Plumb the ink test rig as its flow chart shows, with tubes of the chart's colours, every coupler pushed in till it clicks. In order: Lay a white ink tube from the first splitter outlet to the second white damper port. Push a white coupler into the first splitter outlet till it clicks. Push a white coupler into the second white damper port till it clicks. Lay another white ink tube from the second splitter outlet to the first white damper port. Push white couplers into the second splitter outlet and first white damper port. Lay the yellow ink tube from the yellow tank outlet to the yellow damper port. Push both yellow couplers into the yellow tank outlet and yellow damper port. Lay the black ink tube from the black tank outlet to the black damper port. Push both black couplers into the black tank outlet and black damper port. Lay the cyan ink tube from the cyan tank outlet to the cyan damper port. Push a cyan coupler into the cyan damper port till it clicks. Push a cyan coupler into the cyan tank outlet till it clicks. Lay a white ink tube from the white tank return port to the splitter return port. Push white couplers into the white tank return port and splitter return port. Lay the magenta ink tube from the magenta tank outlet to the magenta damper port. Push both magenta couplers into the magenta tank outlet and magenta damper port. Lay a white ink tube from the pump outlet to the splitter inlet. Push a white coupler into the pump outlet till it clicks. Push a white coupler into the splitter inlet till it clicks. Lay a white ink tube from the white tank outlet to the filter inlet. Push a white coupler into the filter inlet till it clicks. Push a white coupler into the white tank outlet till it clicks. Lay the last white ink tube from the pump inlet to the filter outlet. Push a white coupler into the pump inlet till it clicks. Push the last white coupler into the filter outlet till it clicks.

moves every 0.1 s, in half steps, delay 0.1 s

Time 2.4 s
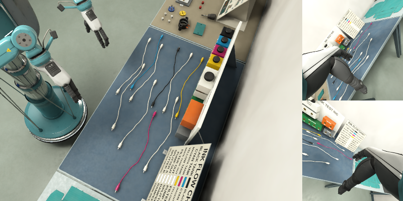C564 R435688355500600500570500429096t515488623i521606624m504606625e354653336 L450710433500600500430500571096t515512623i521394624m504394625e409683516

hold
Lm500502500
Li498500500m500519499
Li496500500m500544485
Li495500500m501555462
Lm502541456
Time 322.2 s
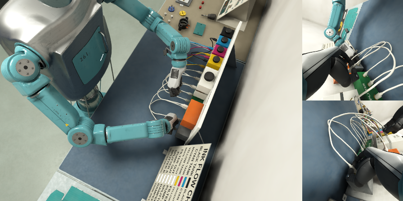C564 R543760341538591481544500590001t519535606i519557607m506545562e446713321 L546733376538591482544500590002t518466606i519443607m507455563e514712466

Rt501516492i504484489
Rt501517491i504483488
Rt501518490i504482487
hold
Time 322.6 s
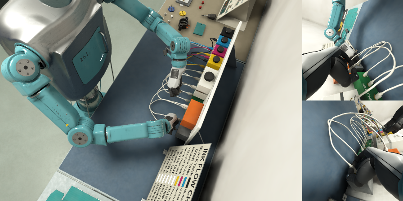C564 R543760341538591481544500590000t519535606i519557607m506545563e446713321 L546733376538591482544500590002t518466606i519443607m507455563e514712466

hold
hold
hold
hold
hold
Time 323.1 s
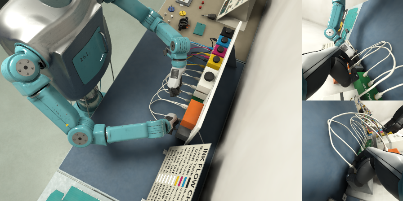C564 R543760341538591481544500590000t519536606i519557607m506545563e446713321 L546733376538591482544500590002t518466606i519443607m507455563e514712466

R502498498
R505494495
R509490491
R512486488
R514484486
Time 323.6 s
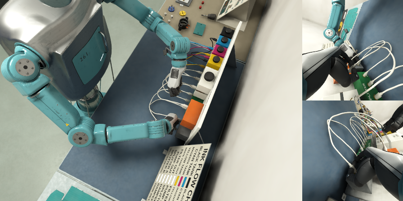C564 R543760340537591482543500590000t519536606i519557608m506545563e447712321 L546733376538591482544500590002t518466606i519443607m507455563e514712466

R514484486
R512488488
R507492493
R503492496
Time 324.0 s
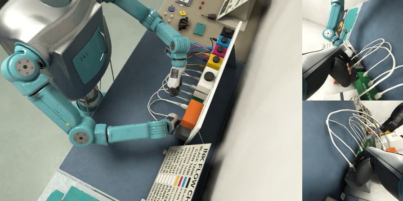C564 R544759340537591482543500590000t520536606i519557608m506545563e448711320 L546733376538591482544500590002t518466606i519443607m507455563e514712466

Ri504481485
R503494496
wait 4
Rt499517491
hold
Rt499515492i503483487
R503496496t500506497i502492495
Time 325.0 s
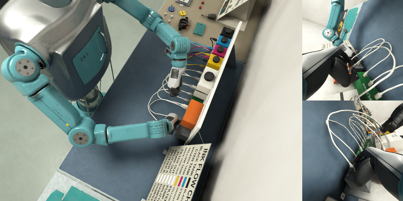C564 R544759340537591482544500590000t520536606i519557608m506545563e447712320 L546733376538591482544500590002t518466606i519443607m507455563e514712466

R502500498t501500500i499500500
R498502502499500496500t500499500i499501500
R489502505495500491500t500498500i499502500
R483504508494500487500t500498500i500502500
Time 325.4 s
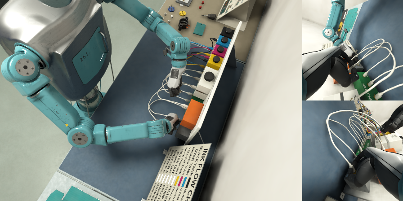C564 R543758340540590481544500590003t520534607i519559608m506545563e447712320 L546733376538591482544500590002t518466606i519443607m507455563e514712466

R479504509494498487500t500497500i500503500
R485502508497498492500i500503500
Rt499499500i499503500m500499504
Rm500499506
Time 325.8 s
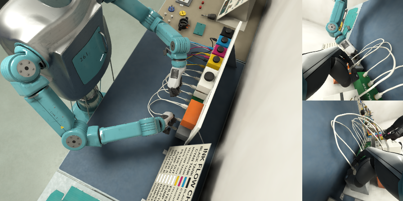C564 R540759341546586478543500590008t520531607i519562608m506545563e440716319 L546733376538591482544500590002t518466606i519443607m507455563e514712466

Rt498500500m500500506
Rm500500506
Rm500500505
Rm500499504
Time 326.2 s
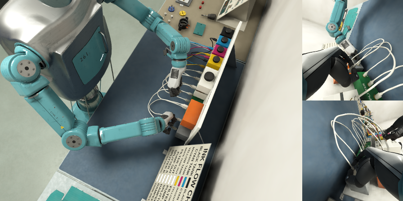C564 R540759341546586478543500590008t518531607i518563608m506544571e440716319 L546733376538591482544500590002t518466606i519443607m507455563e514712466

Rm500500502
Rt500502500i501497500m500500502
Rt500505500i501494500
hold
Ri501494500
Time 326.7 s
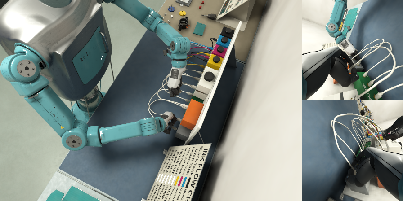C564 R540759341546586478543500590003t518534607i518560609m506544574e440716319 L546733376538591482544500590002t518466606i519443607m507455563e514712466

Ri501494500
Ri501494499
Rt500503497i500495496m500500499
Rt501511492i502489491m500500497
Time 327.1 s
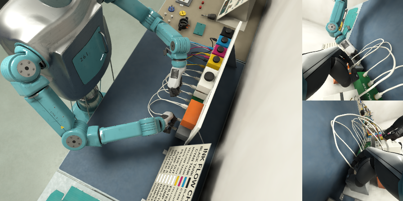C564 R540759342546586478543500590000t518535607i519554609m506544574e440716319 L546733376538591482544500590002t518466606i519443607m507455563e514712466

Rt503519488i504484487
R500498500t503520488i504481487m500500497
R502494498m500500497
R507494497m500500497
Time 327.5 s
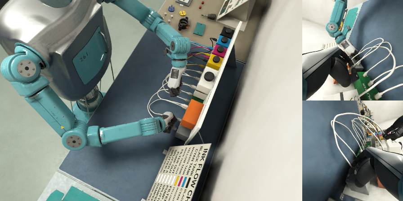C564 R541759341546586478543500590000t518537605i519553608m507544571e440716319 L546733376538591482544500590002t518466606i519443607m507455563e514712466

R509494493i504481486m500500497
R513494492m500500497
R516494488 Lt499493497
Rm500500497
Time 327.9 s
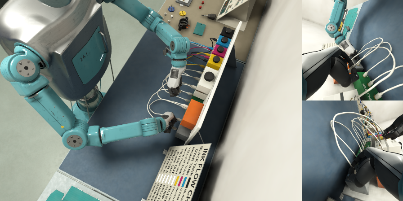C564 R541758341546586479543500591000t519537605i519553608m507544567e441715319 L545733376538591482544500590002t518466606i519443607m507455563e514712466

hold
Rm500500497
hold
hold
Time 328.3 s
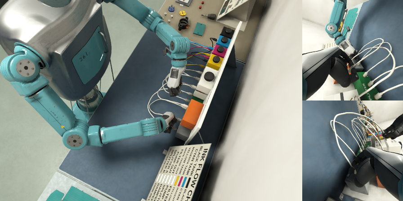C564 R541758341546586479542500591000t519537605i519553608m507544564e441715319 L545733376538591482544500590001t517466606i519443607m507455563e514712466

Rm500501499
hold
hold
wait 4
R518496486
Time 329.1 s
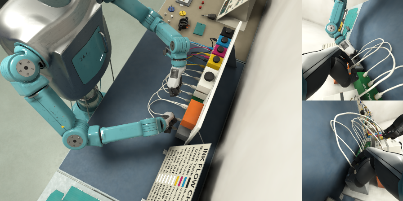C564 R541758341546586479542500591000t519537605i519553608m507545563e441715319 L545733376538591482544500590001t517466606i519443607m507455563e514712466

R521496483
R525494481
R523496481
R523492479
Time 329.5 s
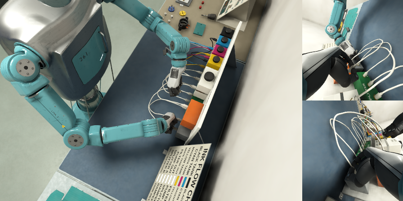C564 R542759341546587479542500591000t519537605i519553607m507545563e443715319 L546733376538591482544500590001t517466606i519443607m507455563e514712466

R528492476
hold
R525492477
R516494486
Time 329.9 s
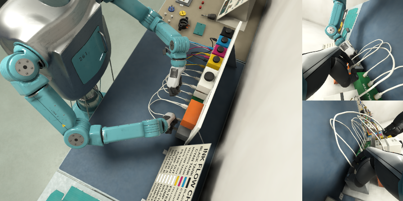C564 R542759341545587479542500591000t519537604i520553607m507545563e443714319 L545733376538591482544500590001t517466606i519443607m507455563e514712466

R505494493
R505494495
hold
hold
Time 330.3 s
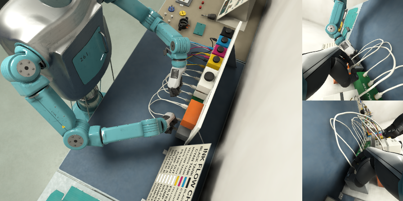C564 R542759341546586478542500591000t519537605i519553607m507545563e442715319 L546733376538591482544500590001t517466606i519443607m507455563e514712466

hold
hold
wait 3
Lt502493497
hold
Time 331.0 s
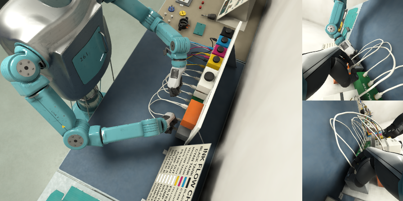C564 R542759341546586478543500590000t519537605i519553608m507545563e442715319 L546733376538591482544500590001t517466606i519443607m507455563e514712466

hold
hold
R505498497
R502498498
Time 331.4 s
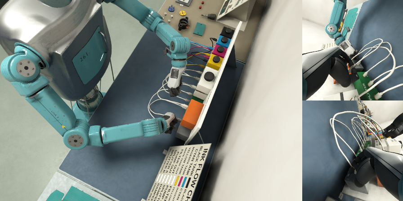C564 R542759341546586478543500590000t519537605i519553608m507545563e442715319 L546733376538591482544500590002t518466606i519443607m507455563e514712466

R498500500
R496500501
hold
hold
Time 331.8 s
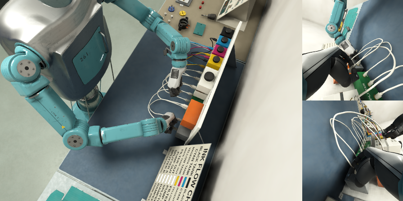C564 R542759341546586478543500590000t518537605i519553608m507545563e441715319 L546733376538591482544500590002t518466606i519443607m507455563e514712466

R498500502
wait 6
R495500503i504482487
R493498503t501512494i502490492m500499503
R488494502t501500499i500504498m500499506
R478490501t500493501i498511500m500498509 L498500498
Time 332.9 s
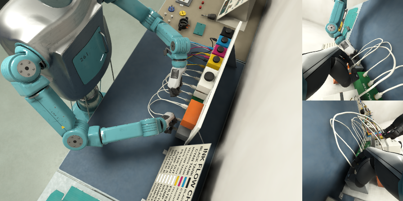C564 R541758341546586478543500590000t517537606i519554608m507544564e441715319 L546733376538591482544500590002t518466606i519443607m507455563e514712466

R467488487502500502500t500491501i498512500m500499508 L494500487
R464486469501500504500m500500506 L490502470
R462486458503500507500t500497500i500503500m500500502 L487506450
R460484456503500507500m500501501 L483508435
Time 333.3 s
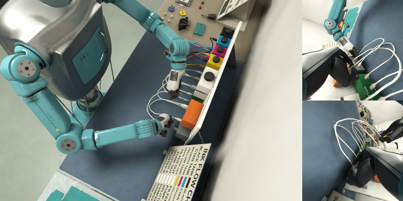C564 R535756337545587479543500590011t517529606i517566608m507543574e436715315 L545733371538591482544500590002t518466606i519443607m507455563e514712463

R456484453503500507500i500499500 L480508428
R456482455503500507500 L480508426
R460484458503500507500 L486508429
R465488463 L493508436t500492496
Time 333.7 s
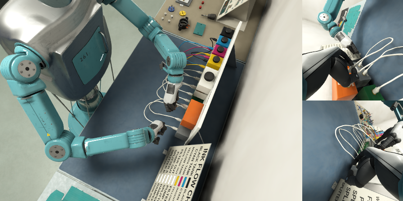C564 R525752327541589481543500590011t517529606i517565608m507544574e429713308 L541735356538591482544500590002t518466606i519443607m507455563e513711451

R474490470501500504500 L509506453t500489495i502511493
R481492479 L520504473t500493497i502508495
L518502488
hold
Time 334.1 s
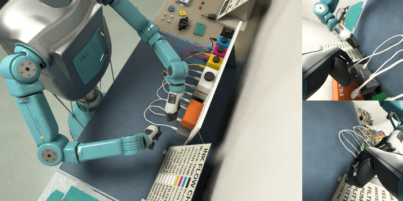C564 R520750322539590482543500590011t518529606i517565608m507544574e424711303 L543737348538591482544500590001t517466606i520443607m507455563e512708441

R500500500
hold
hold
hold
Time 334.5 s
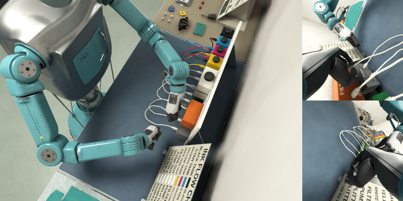C564 R520750322539590482543500590011t518529606i517565608m507544574e423711303 L543737347538591482544500590001t517466606i520443607m507455563e512707441

hold
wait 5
L504504499
L508506497
L509504495
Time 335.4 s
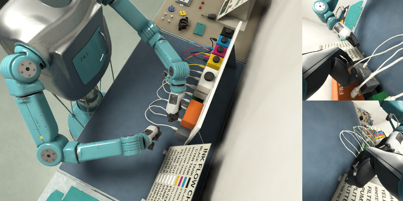C564 R520750322539590482543500590011t518529606i517565608m507544574e423711303 L544737347538591482544500590001t517466606i520443607m507455563e512707441

L507500497
L507498497
L506500499
L504500499
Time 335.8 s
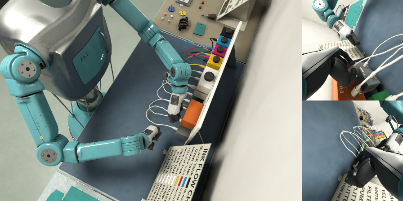C564 R520750322539590482543500590011t518529606i517565608m507544574e423711303 L545737347538591482544500590001t517466606i520443607m507455563e512706440

Lt501492497i501509494
Lt501490496i501511493
Lt502488494i502513491
Lt502486493i502514490
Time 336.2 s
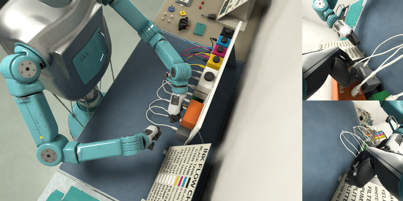C564 R520750322539590482543500590011t518529606i517565608m507544574e423711303 L545738347538591482544500590001t518465606i519443607m507455563e512706439

Lt502484492i503516489
Lt503483491i504517488
Lt502483491
hold
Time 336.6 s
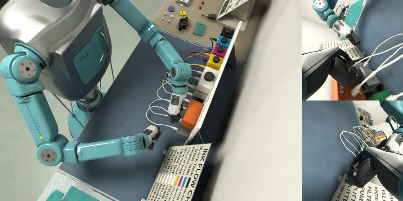C564 R520750322539590482543500590011t518529606i517565608m507544574e423711303 L545738347538591482544500590000t518465606i519443607m507455563e513706439

hold
hold
L508494499
L514490498
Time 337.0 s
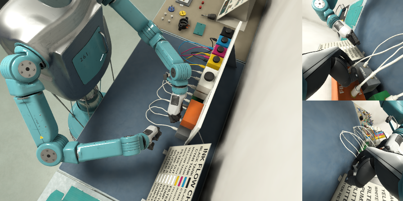C564 R520750322539590482543500590011t518529606i517565608m507544574e423711303 L545738347538591482544500590000t518464606i519443607m507455563e512706439

L519488497
L521486497
L520488499
L518490499t500483490i504517489
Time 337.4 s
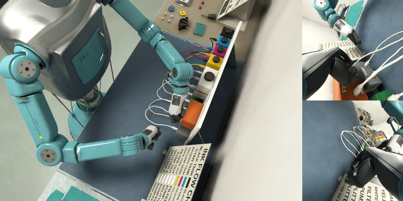C564 R520750322539590482543500590011t518529606i517565608m507544574e423711303 L546736346537591482544500590000t520464605i518443608m507455563e513705438

L512492500
R502500500 L506492501
hold
L506494501
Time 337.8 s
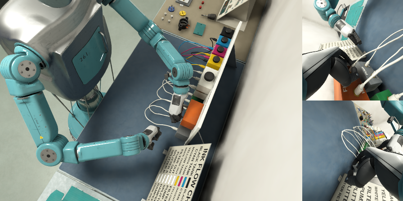C564 R520750322539590482543500590011t518529606i517565608m507544574e423711303 L546736346538591482544500590000t520464606i518443608m507455563e513705438

hold
hold
hold
L504498499t500491495i502510494
L502500500t501500500i500501500
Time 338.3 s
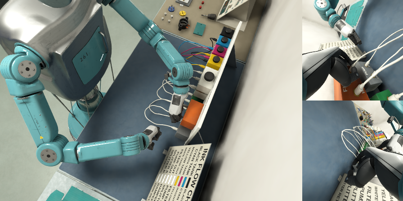C564 R520750322539590482543500590011t518529606i517565608m507544574e423711303 L546736346538591482544500590000t520464606i518443608m507455563e513705438

L497500504497498493500t500501500i500499500
L491502507493498489500t500502500i500498500
L484504510494500487500t500502501i500498500
L482502510493500489500t500503501i500498499
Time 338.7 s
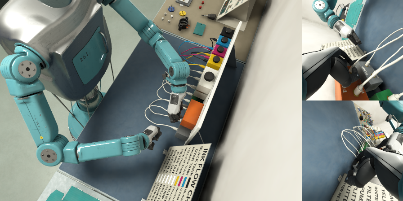C564 R520750322538590482543500590011t518529606i517565608m507544574e423711303 L545736347543588479543500590004t520466606i518440609m507455563e512707441

L489500507495500493500t500503500i500497500
Lt499501499i499497499m500501503
Lm500501506
Lt498500500i500499500
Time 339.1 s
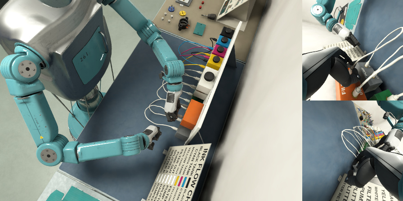C564 R520750322538590482543500590011t518529606i517565608m507544574e423711303 L543736348546586477543501590007t520469606i518437608m507456564e511710444

Lm500500506
Lm500500506
hold
hold
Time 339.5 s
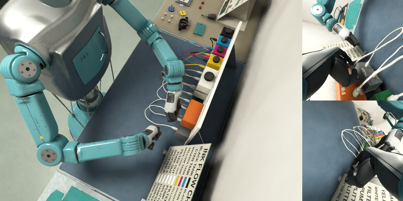C564 R520750322538590482543500590011t518529606i517565608m507544574e423711303 L543736348546586477543501590007t518469606i518436608m507457572e511710444

Lt499495501i500505500m500500502
hold
Lt500496500i501506500
Li501506500
Li501506500
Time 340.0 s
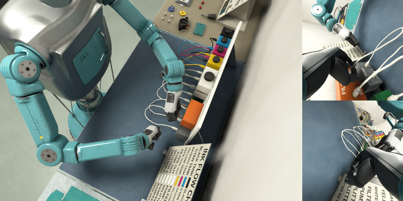C564 R520750322539590482543500590011t518529606i517565608m507544574e423711303 L543736348546586477543501590001t517464607i518441608m507457574e511710444

Lt500499500i500500499
L500500500t501496496i501507495m500500498
Lt502488492i503513491m500500497
Lt502482488i504518487m500500497
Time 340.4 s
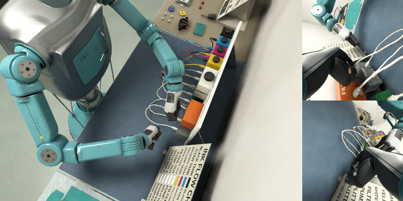C564 R520750322539590482543500590011t518529606i517565608m507544574e423711303 L543736348546586477543501590000t518464606i519444608m507457574e511710444

Lt502481488i504519487m500500497
R500500500 L500498500t502483489i504518488m500500497
L500494500t502487493i503514491m500500497
L504492499t501490495i502511494m500500497
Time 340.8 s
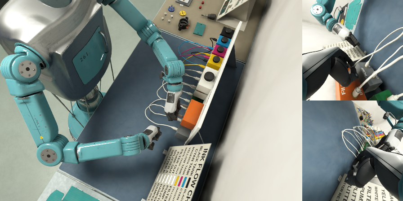C564 R520750322538590482543500590011t518529606i517565608m507544574e423711303 L543736348546586477543501590000t518463605i519446608m507456570e511710444

L510494497t501491496i502510495m500500497
L514496498t501490495i502511493m500500497
L519498497t501488494i503513492m500500497
L519500497t502486492i503515490m500500497
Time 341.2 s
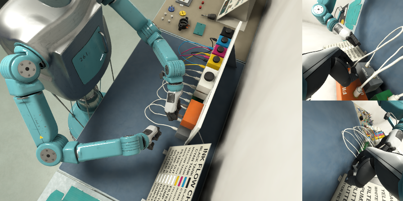C564 R520750322539590482543500590011t518529606i517565608m507544574e423711303 L544735347546586477544501590000t518463606i519446608m507456566e512709444

Lt502484491i503516489
L518498499500498498500t502482490i504518488m500499498
Lt502480488i504520486
hold
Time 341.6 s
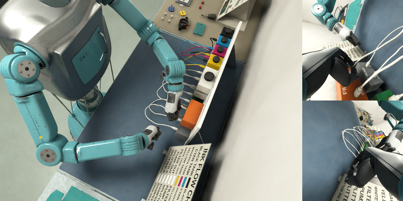C564 R520750322539590482543500590011t518529606i517565608m507544574e423711303 L544735347546586477544500590000t518463605i519446608m507456563e512709443

hold
hold
hold
L522498499
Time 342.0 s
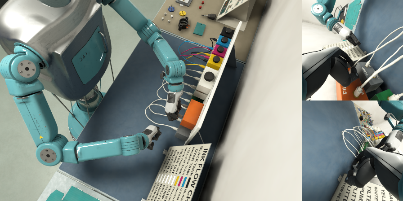C564 R520750322539590482543500590011t518529606i517565608m507544574e423711303 L544735347546586477544500590000t518463605i519446608m507455563e512709443

L525498497
L529498498
L533498499
L533498499
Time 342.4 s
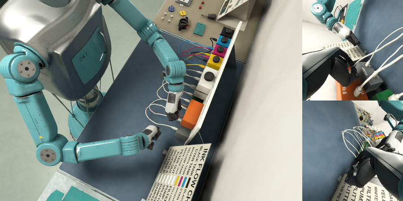C564 R519750322539590482543500590011t518529606i517565608m507544574e423711303 L544736347546586477544500590000t518463605i519446608m507455563e512709443

L533498499
L536498499
L538498499
L540498500
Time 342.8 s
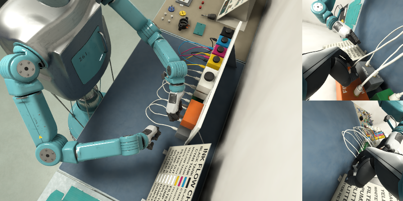C564 R519750322539590482543500590011t518529606i517565608m507544574e423711303 L545736347545586477544500590000t519463605i520446608m507455563e512708442

L536498499
L524496501
L512496502
L510496503
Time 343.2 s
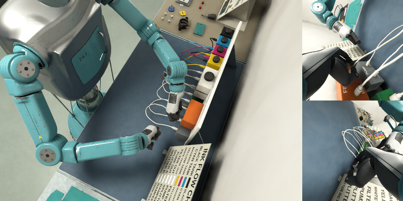C564 R519750322539590482543500590011t518529606i517565608m507544574e423711303 L545736347546586477544500590000t519463605i520446608m507455563e512708443

hold
hold
hold
hold
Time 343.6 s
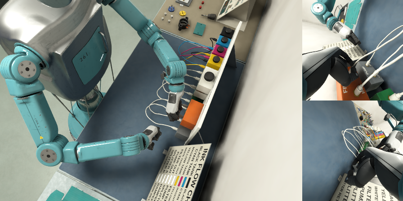C564 R520750322539590482543500590011t518529606i517565608m507544574e424711303 L545735347546586477544500590000t518462605i519446608m507455563e512709443

L508498501
L504500501
L500500502
L498500502
L496500501
hold
